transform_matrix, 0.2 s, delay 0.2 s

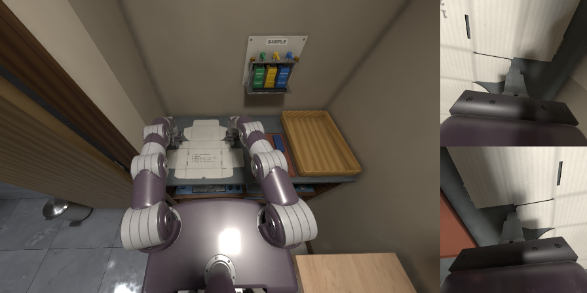R 592 -101 862, 0 -1 -100, 0 100 -1, 0. L 594 280 862, -1 2 -100, 0 100 2, 0. Base. Camera 14 0 1707, 55 -1 -83, -2 -100 0
right matrix: -1.000 0.005 0.003 0.592 0.005 1.000 -0.013 -0.101 -0.003 -0.013 -1.000 0.862; gripper: 0.000
left matrix: -1.000 0.003 -0.007 0.594 0.003 1.000 0.018 0.280 0.007 0.018 -1.000 0.862; gripper: 0.000
base: 0.000 0.000 0.000

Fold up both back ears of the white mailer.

right matrix: -1.000 0.005 0.004 0.592 0.005 1.000 -0.002 -0.094 -0.004 -0.002 -1.000 0.888
left matrix: -1.000 0.005 -0.007 0.594 0.005 1.000 0.005 0.271 0.007 0.005 -1.000 0.887
